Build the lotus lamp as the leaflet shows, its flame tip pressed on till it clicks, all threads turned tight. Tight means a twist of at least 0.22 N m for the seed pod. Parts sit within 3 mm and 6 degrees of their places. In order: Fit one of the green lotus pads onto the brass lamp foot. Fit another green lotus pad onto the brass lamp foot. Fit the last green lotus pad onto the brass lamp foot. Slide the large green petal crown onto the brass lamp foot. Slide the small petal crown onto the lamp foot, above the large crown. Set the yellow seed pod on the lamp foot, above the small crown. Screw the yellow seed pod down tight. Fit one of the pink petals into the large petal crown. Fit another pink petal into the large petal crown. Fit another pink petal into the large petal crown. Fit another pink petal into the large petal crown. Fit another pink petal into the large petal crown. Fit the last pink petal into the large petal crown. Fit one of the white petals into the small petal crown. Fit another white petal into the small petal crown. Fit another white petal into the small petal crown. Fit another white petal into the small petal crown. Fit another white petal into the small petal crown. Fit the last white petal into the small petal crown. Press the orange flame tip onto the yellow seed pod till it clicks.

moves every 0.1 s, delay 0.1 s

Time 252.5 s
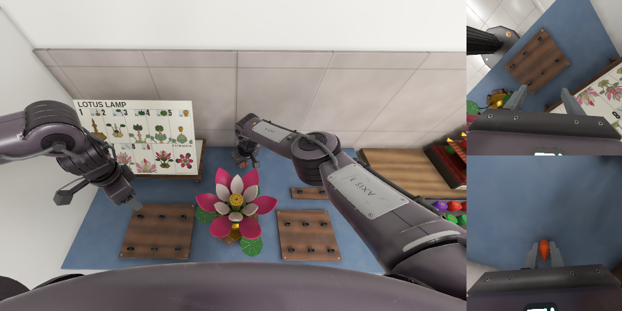C554 R511685369495599509413500451020e545579304 L425631304500600500431500573070e373540257 E500554

R501457493500498500500e527469512
R500449487500496500500e531467509
R498447479499494500500e530467505
R497448472499492500500
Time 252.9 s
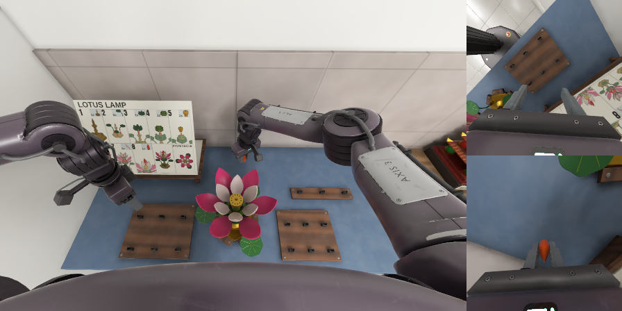C554 R510665365495599510415501447020e563562310 L425631304500600500431500573070e373540256 E500554

R496451468499490500500
R496453465499489500500
R495455462499489500500e519475497
R495455461499489500500e513467496
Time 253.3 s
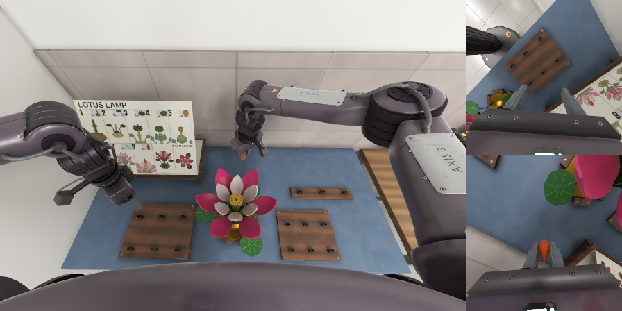C554 R508644351493599509424501435020e575550309 L425631304500600500431500573070e373540257 E500554

R495455461499488500500e508462495
R495456460499488500500e506461493
R495459459499488500500e505459490
R494467454499488500500e504467490
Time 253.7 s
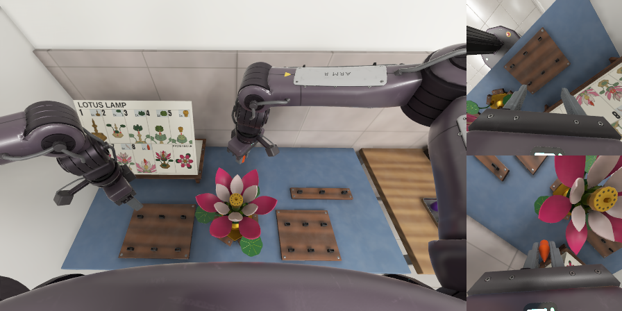C554 R506624334492599507437501422020e579533305 L425631304500600500431500573070e373540257 E500554

R493478448499490500500e504480493
R493489447499494500500
R494497450
R495505463
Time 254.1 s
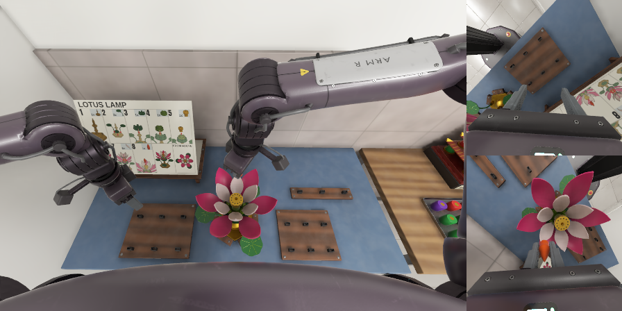C554 R503616315491599506446501416020e580527303 L425631304500600500431500573070e373540257 E500554

R497511478
R499509489
hold
R501500498
